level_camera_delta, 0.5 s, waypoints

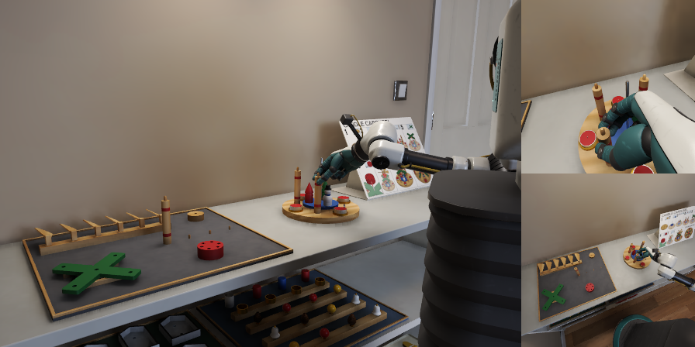R 173 263 1199, -67 74 -3, -6 0 100, 16, tips 15 32 125, 24 62 126, 6 63 126, -10 40 66, -21 39 60. Base. Camera 1205, 0 20 98, 100 0 0

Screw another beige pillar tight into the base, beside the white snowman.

R500501499500514500485t503531486i497480493m499484493r500500495l501501495 B500500500
